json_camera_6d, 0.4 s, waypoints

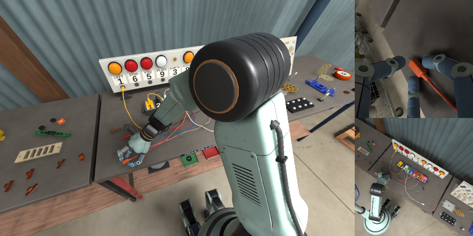R -226 183 559, -65 71 28, 59 23 77, 29, tips 0 -22 146, 19 11 147, -20 11 146. Base. Head -18 50. Camera 567, 0 -65 -76
{"arm": {"position": [-0.226, 0.183, 0.559], "rotation": [-0.488, -0.662, 0.569, 0.588, 0.233, 0.775], "gripper": 0.029, "thumb": [0.000, -0.022, 0.146], "index": [0.019, 0.011, 0.147], "middle": [-0.020, 0.011, 0.146]}, "base": [0.000, 0.000, 0.000], "head": [-0.319, 0.867]}

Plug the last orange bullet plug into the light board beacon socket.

{"arm": {"position": [-0.227, 0.184, 0.560], "rotation": [-0.487, -0.663, 0.569, 0.588, 0.233, 0.775], "gripper": 0.010, "thumb": [0.000, -0.014, 0.145], "index": [0.011, 0.006, 0.145], "middle": [-0.011, 0.006, 0.145]}, "base": [0.000, 0.000, 0.000], "head": [-0.317, 0.866]}
